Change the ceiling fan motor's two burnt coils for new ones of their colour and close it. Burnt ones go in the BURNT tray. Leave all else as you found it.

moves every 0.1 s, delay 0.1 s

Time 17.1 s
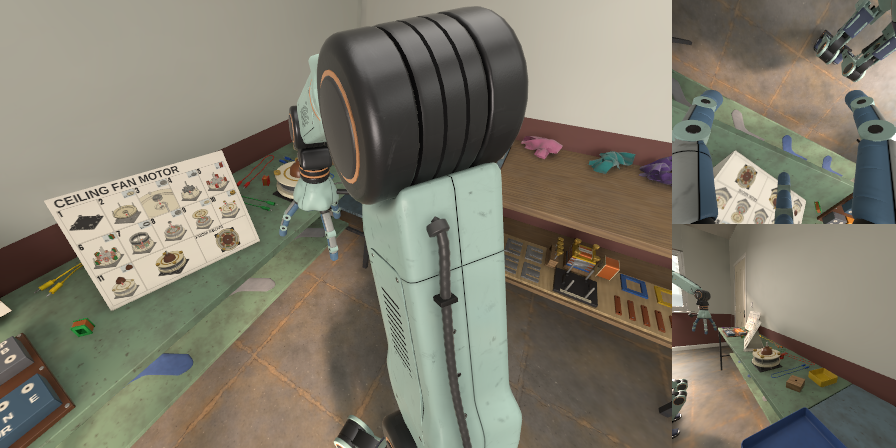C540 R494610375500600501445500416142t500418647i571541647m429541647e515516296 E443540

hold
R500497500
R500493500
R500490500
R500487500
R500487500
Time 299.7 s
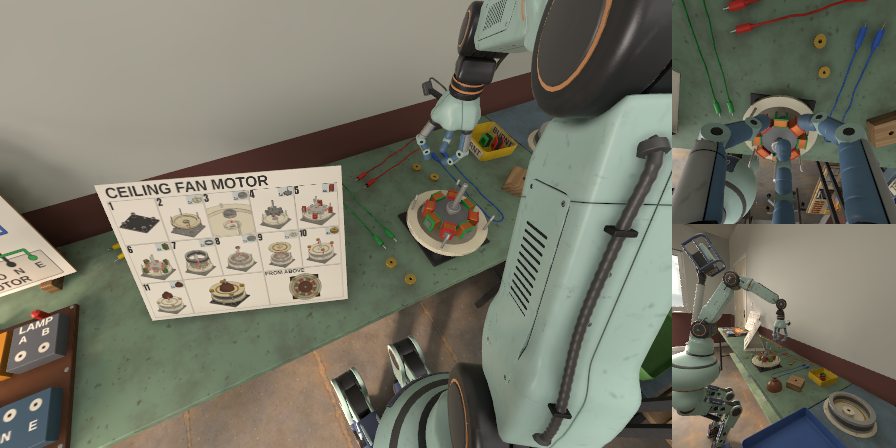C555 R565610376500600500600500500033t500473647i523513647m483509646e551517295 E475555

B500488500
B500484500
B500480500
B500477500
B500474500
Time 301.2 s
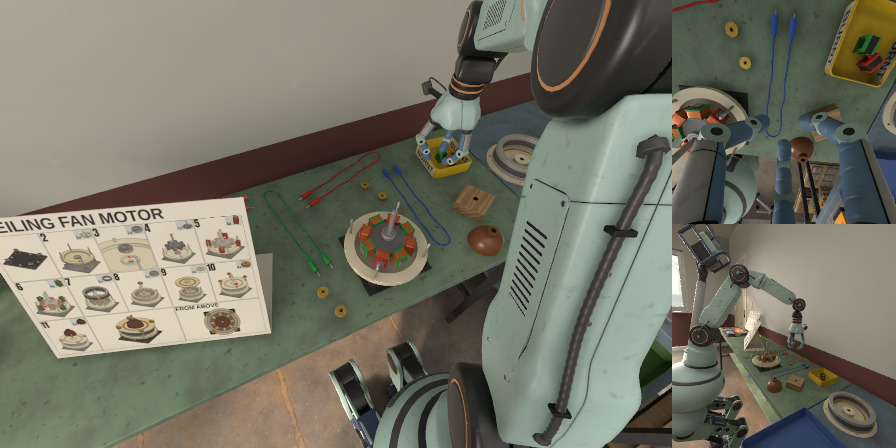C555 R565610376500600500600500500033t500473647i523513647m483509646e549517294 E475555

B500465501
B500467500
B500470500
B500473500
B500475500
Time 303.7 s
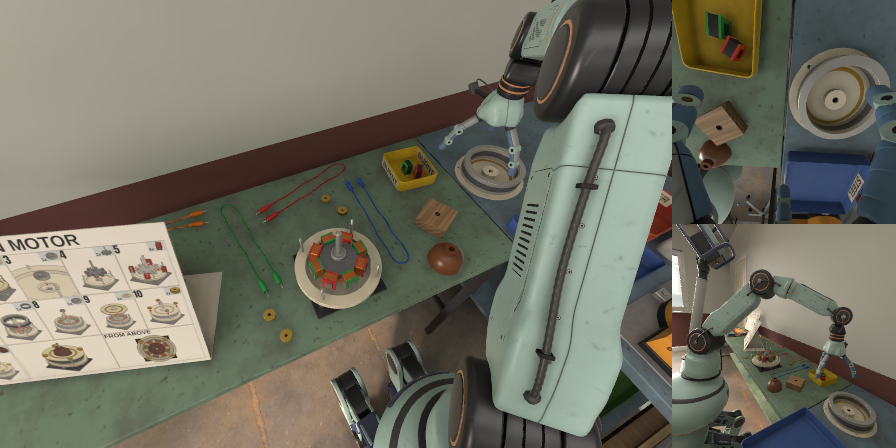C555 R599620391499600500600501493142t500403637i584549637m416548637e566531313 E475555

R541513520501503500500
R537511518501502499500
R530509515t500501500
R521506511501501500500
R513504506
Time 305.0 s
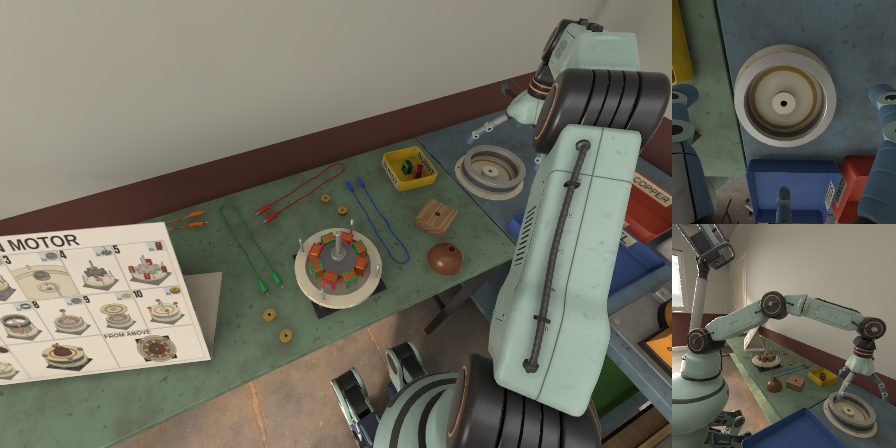C555 R622627401499600500599501489142t500401636i585550636m415549636e582553325 E475555

R500508501
R500514501
R500519501
R499523501
R500525501
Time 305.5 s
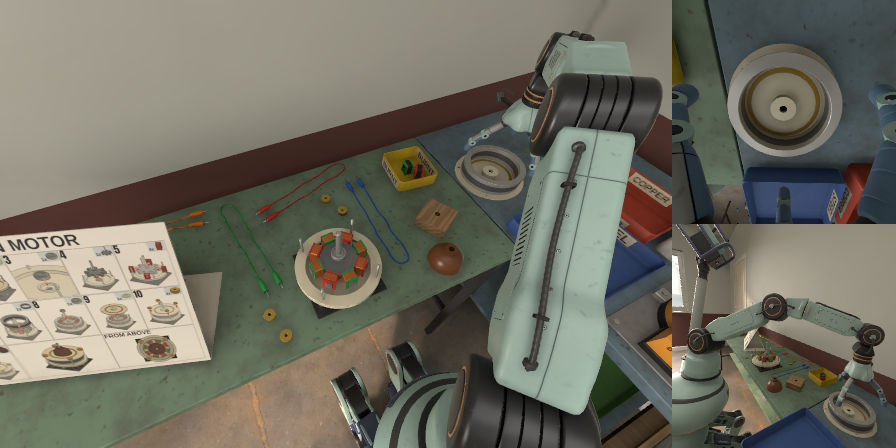C555 R622632401499600500599501489142t500401635i585550636m415549636e582554325 E475555

R500523500
R500518500
R500514500
R500510499
R500506500
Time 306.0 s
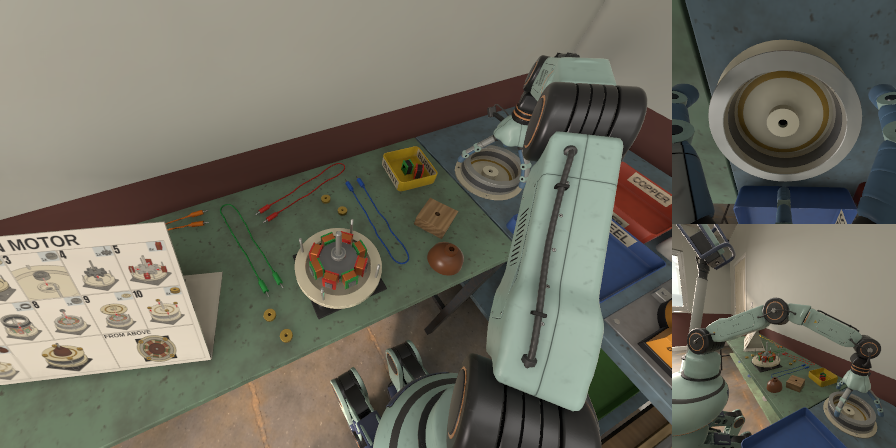C555 R621644402499600500599501489142t500401635i585550636m415549636e583558327 E475555

R500503500
R500502500
hold
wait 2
Rt500505504i496497504m504498504
hold
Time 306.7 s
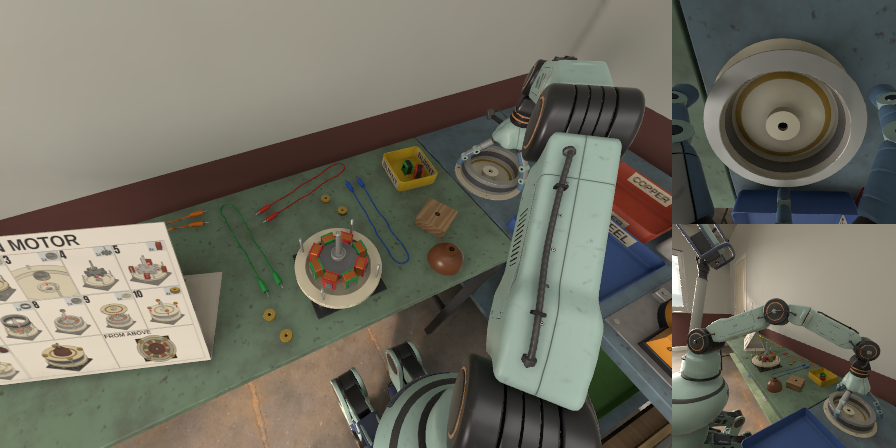C555 R621645402499600500599501489142t500401635i585550636m415549636e583559328 E475555

Ri496497504m505498504
Rt500505503i495497504m506497504
Rt500505503i495497504m506496504
Ri499499501
Rt500499499i497498502m501499501
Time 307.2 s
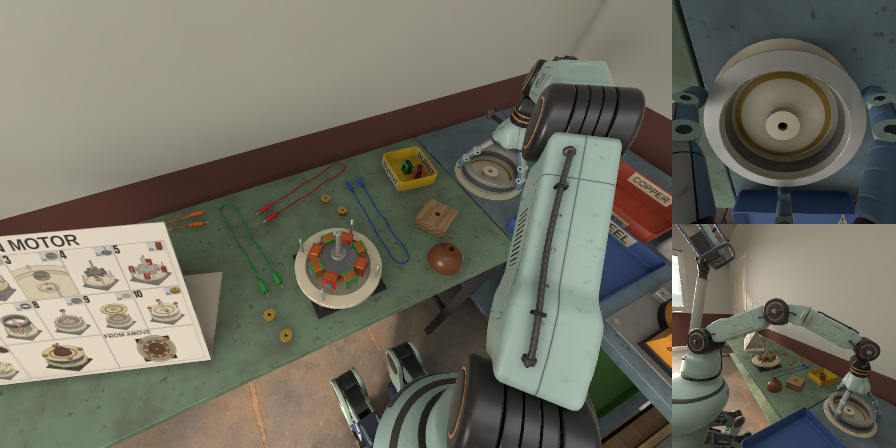C555 R621645402499600500599501489142t500409641i581546640m420546641e583559328 E475555

Rt500517506i473485510m525486509
Rt500537509i446469509m552470508
Rt500553507i427459500m571459499
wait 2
R500500500
R500498500
R500495500
R500491500
R500485500
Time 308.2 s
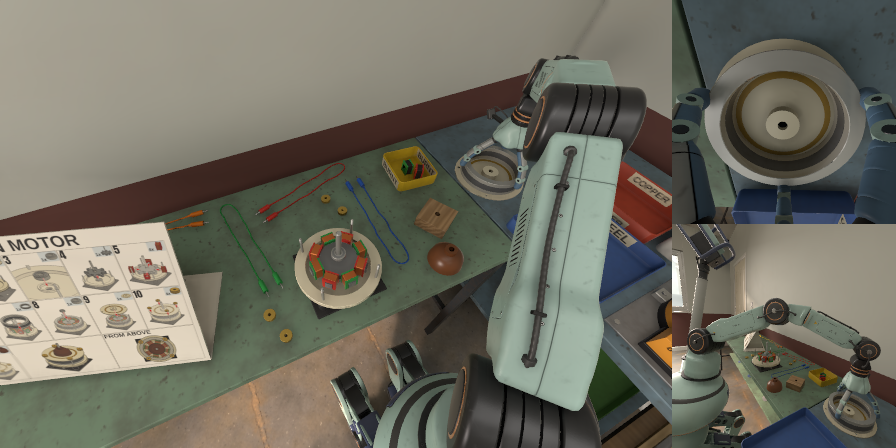C555 R621645402499600500599501489142t500411642i578545642m423544642e583558327 E475555

R500479500
R497474498
R493466495
R487461490
R480460485
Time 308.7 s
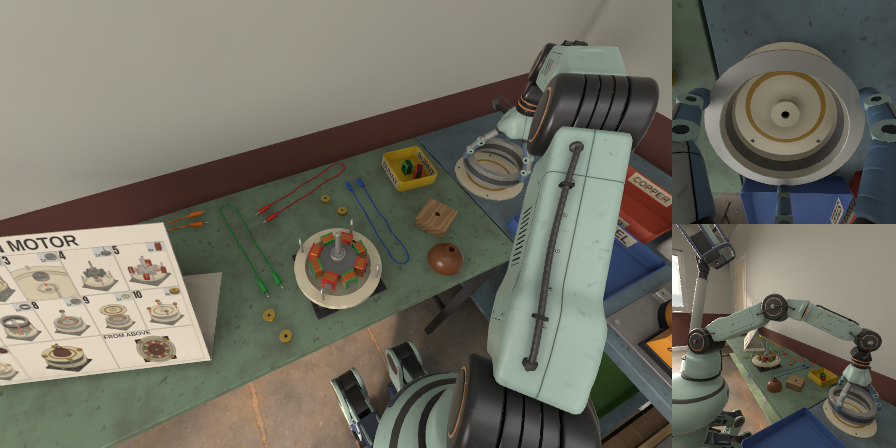C555 R620635401499600500599501489142t500411642i578545642m423544642e581553325 E475555

R472461480
R468460477
R466460476
R465459475
R465460475
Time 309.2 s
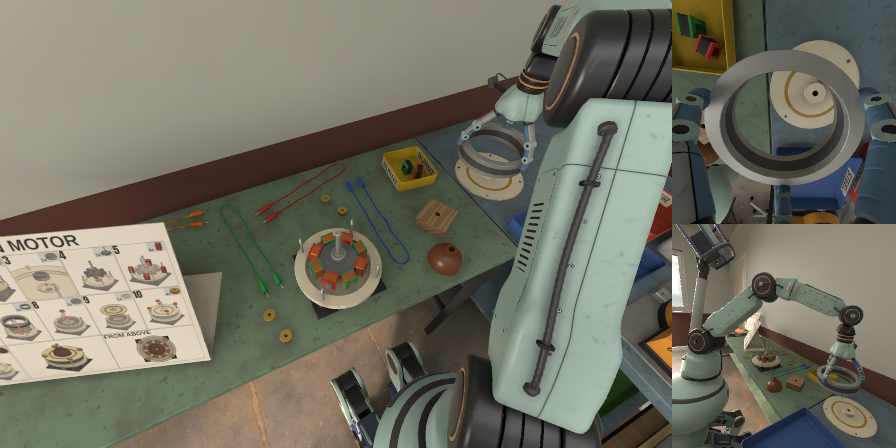C555 R605616390499600501599501489142t500411642i578545642m423544642e570533313 E475555

R464461475
R463466474
R462473473
R459481471t500552506i430459499m570461498
R458488470
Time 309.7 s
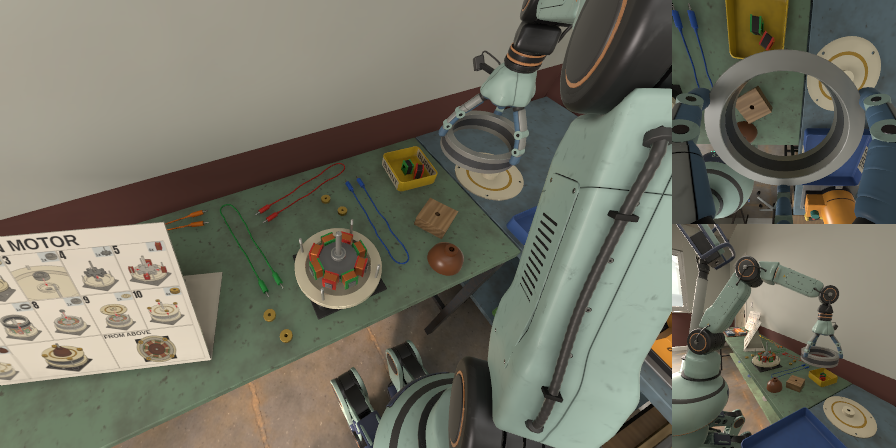C555 R585599377499600501599501488142t500411642i578545642m423544642e557518296 E475555

R456493468
R455495467
R455495467
R455496468
R454496468
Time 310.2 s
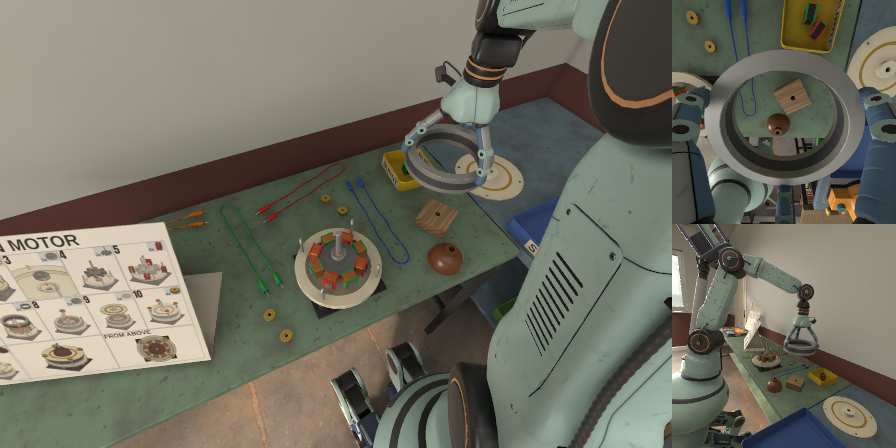C555 R561597360500600501599500488142t500411642i578544642m423544642e547509277 E475555

R456496468499500500500
R456496468
R455496468
R454496468
R455496469
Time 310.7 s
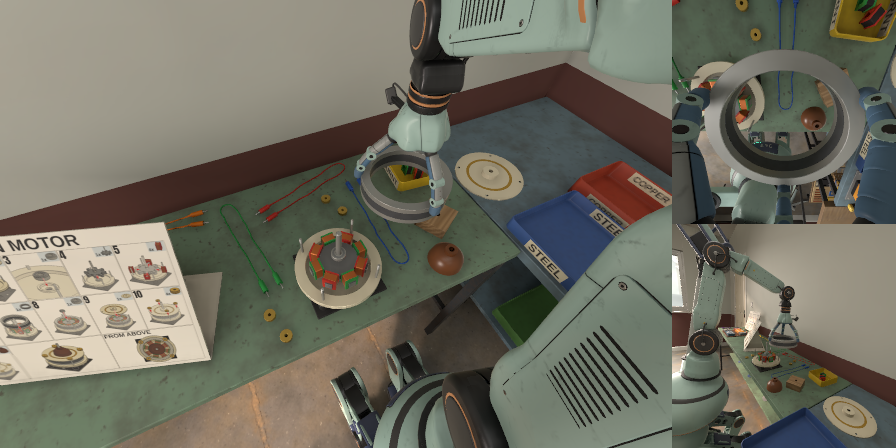C555 R535597343500600500599500488142t500411642i578544642m423544642e545505261 E475555

R456496469
R457497470
R463501474
R470506479500500501500
R480513487
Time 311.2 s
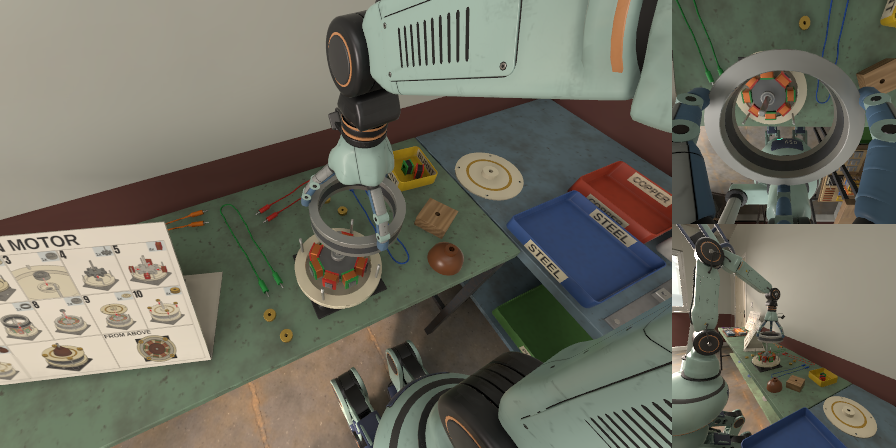C555 R512598327500600500599500488142t500411642i578544642m423544642e550504255 E475555

R490518493
R496519498
R499518499
R500512500
R500505500
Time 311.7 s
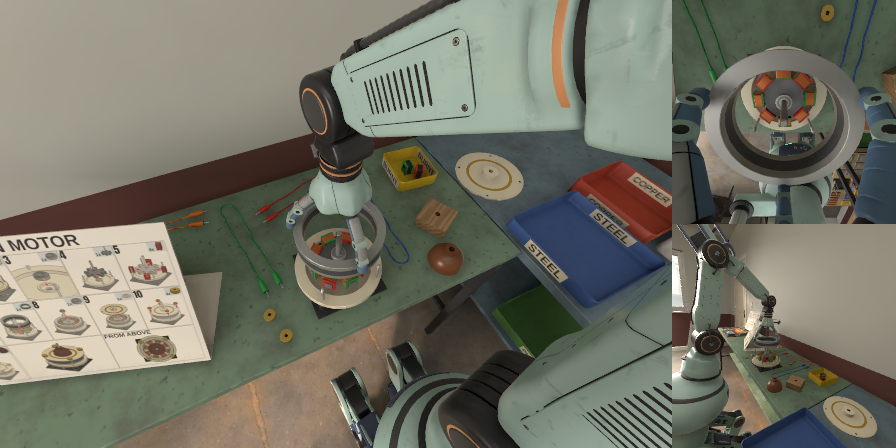C555 R506609323499600500599501488142t500411642i578544642m423544642e549505259 E475555

R500500500
hold
hold
hold
hold
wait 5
